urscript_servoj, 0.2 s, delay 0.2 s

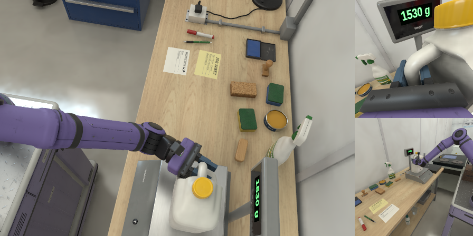R joints 126 47 42 102 17 -61 143, 90 -861 290, -37 -93 1, -93 37 -3, 25. Camera -128 -756 993, 46 0 -89, 15 -99 7
servoj([2.2023, 0.8229, 0.7367, 1.7807, 0.2940, -1.0682, 2.4877])
rq_move(187)

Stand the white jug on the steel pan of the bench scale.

servoj([2.1809, 0.8231, 0.7176, 1.7852, 0.3044, -1.0635, 2.4494])
rq_move(230)
